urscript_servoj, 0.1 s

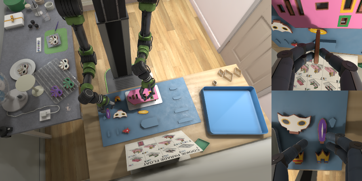R joints 5 10 102 46 -104 93, 549 -173 98, 17 7 -98, 7 -100 -5, 37, tips 0 -28 145, 12 27 147, -12 27 147. L joints -21 4 118 -37 -100 -82, 548 106 163, 46 -22 -86, 19 97 -14, 6, tips 0 12 145, 12 -11 147, -12 -10 147. Torso joints 703. Base. Camera 904 -37 1172, -38 8 -92, 23 97 -1
servoj([0.0854, 0.1763, 1.7764, 0.7979, -1.8106, 1.6152]) # right
rq_move(180) # right
set_thumb([0.000, -0.028, 0.145]) # right
set_index([0.012, 0.027, 0.147]) # right
set_middle([-0.012, 0.027, 0.147]) # right
servoj([-0.3675, 0.0784, 2.0628, -0.6530, -1.7457, -1.4243]) # left
rq_move(243) # left
set_thumb([0.000, 0.012, 0.145]) # left
set_index([0.012, -0.011, 0.147]) # left
set_middle([-0.012, -0.010, 0.147]) # left
set_torso([0.703])
set_base([0.000, 0.000, 0.0000])

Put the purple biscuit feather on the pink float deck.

servoj([0.0625, 0.2268, 1.6853, 0.7084, -1.8327, 1.7323]) # right
rq_move(179) # right
set_index([0.012, 0.028, 0.147]) # right
servoj([-0.3961, -0.0093, 2.1052, -0.8358, -1.7350, -1.3000]) # left
rq_move(255) # left
set_thumb([0.000, 0.007, 0.143]) # left
set_index([0.012, -0.008, 0.145]) # left
set_middle([-0.012, -0.006, 0.145]) # left
set_base([0.000, 0.000, 0.0004])
